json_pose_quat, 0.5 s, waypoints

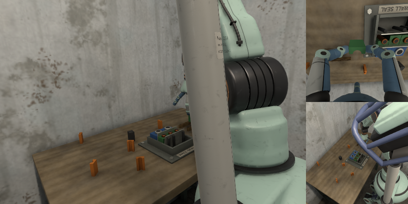R 349 -244 134, -1 3 -100, 53 85 2, 97, tips 0 -29 146, 25 15 148, -97 56 127. Base. Camera -226 421 397, 77 -59 -24, -62 -78 -6
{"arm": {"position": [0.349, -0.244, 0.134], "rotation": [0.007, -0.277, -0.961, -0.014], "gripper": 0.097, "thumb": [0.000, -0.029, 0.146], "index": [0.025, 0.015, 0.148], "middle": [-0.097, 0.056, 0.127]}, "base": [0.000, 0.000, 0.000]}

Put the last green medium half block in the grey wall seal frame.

{"arm": {"position": [0.348, -0.146, 0.132], "rotation": [0.011, -0.248, -0.968, -0.023], "gripper": 0.083, "thumb": [0.000, -0.024, 0.144], "index": [0.019, 0.007, 0.145]}}
